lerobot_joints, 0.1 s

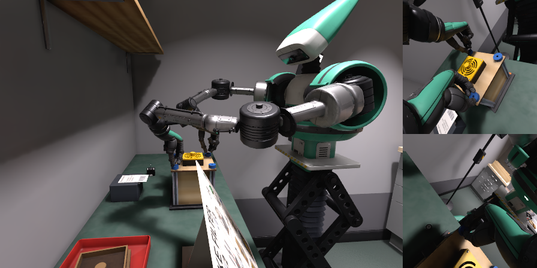R joints 97 25 -105 88 119 -108 -139, 377 -110 192, -1 -2 -100, -92 -38 2, 8, tips 15 35 124, 23 59 126, 7 59 125, -10 40 66, -21 39 60. L joints 76 17 -70 56 106 -90 -82, 515 28 186, 0 0 -100, 48 88 0, 9, tips 13 -34 125, 24 -58 125, 6 -57 124, -10 -40 66, -22 -39 59. Torso joints 366. Base. Camera 479 788 450, -8 -98 -21, -100 8 0
{"right_j1.pos": 97.2, "right_j2.pos": 25.3, "right_j3.pos": -104.7, "right_j4.pos": 88.2, "right_j5.pos": 119.3, "right_j6.pos": -108.1, "right_j7.pos": -139.4, "right_grip.pos": 9, "right_thumb_x.pos": 15.0, "right_thumb_y.pos": 35.5, "right_thumb_z.pos": 124.1, "right_index_x.pos": 23.5, "right_index_y.pos": 58.7, "right_index_z.pos": 125.6, "right_middle_x.pos": 6.7, "right_middle_y.pos": 58.7, "right_middle_z.pos": 124.9, "right_ring_x.pos": -9.7, "right_ring_y.pos": 40.4, "right_ring_z.pos": 66.1, "right_little_x.pos": -21.3, "right_little_y.pos": 38.7, "right_little_z.pos": 59.9, "left_j1.pos": 76.4, "left_j2.pos": 17.1, "left_j3.pos": -69.9, "left_j4.pos": 55.8, "left_j5.pos": 106.3, "left_j6.pos": -89.5, "left_j7.pos": -81.9, "left_grip.pos": 9, "left_thumb_x.pos": 13.0, "left_thumb_y.pos": -34.0, "left_thumb_z.pos": 125.1, "left_index_x.pos": 23.8, "left_index_y.pos": -58.1, "left_index_z.pos": 125.5, "left_middle_x.pos": 6.2, "left_middle_y.pos": -57.3, "left_middle_z.pos": 124.4, "left_ring_x.pos": -9.6, "left_ring_y.pos": -40.1, "left_ring_z.pos": 66.2, "left_little_x.pos": -21.5, "left_little_y.pos": -39.1, "left_little_z.pos": 59.4, "t1.pos": 365.5, "forward.pos": 0.0, "left.pos": 0.0, "turn_left.pos": 0.0}

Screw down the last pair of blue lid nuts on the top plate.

{"right_j1.pos": 96.1, "right_j2.pos": 25.0, "right_j3.pos": -105.0, "right_j4.pos": 87.4, "right_j5.pos": 118.4, "right_j6.pos": -107.6, "right_j7.pos": -140.0, "right_grip.pos": 9, "right_thumb_x.pos": 14.9, "right_thumb_y.pos": 35.4, "right_thumb_z.pos": 124.1, "right_index_x.pos": 23.4, "right_index_y.pos": 59.3, "right_index_z.pos": 125.7, "right_middle_x.pos": 6.7, "right_middle_y.pos": 58.8, "right_middle_z.pos": 124.9, "right_ring_x.pos": -9.5, "right_ring_y.pos": 40.1, "right_ring_z.pos": 65.7, "right_little_x.pos": -21.1, "right_little_y.pos": 38.8, "right_little_z.pos": 60.0, "left_j1.pos": 76.7, "left_j2.pos": 16.6, "left_j3.pos": -69.7, "left_j4.pos": 54.5, "left_j5.pos": 106.3, "left_j6.pos": -90.3, "left_j7.pos": -82.3, "left_grip.pos": 12, "left_thumb_x.pos": 13.0, "left_thumb_y.pos": -33.0, "left_thumb_z.pos": 125.1, "left_index_x.pos": 23.6, "left_index_y.pos": -58.1, "left_index_z.pos": 125.2, "left_middle_x.pos": 6.2, "left_middle_y.pos": -60.5, "left_middle_z.pos": 127.5, "left_ring_x.pos": -9.7, "left_ring_y.pos": -40.2, "left_ring_z.pos": 66.7, "left_little_x.pos": -21.4, "left_little_y.pos": -39.2, "left_little_z.pos": 59.4, "t1.pos": 365.2, "forward.pos": -0.1, "left.pos": 0.1, "turn_left.pos": 0.0}
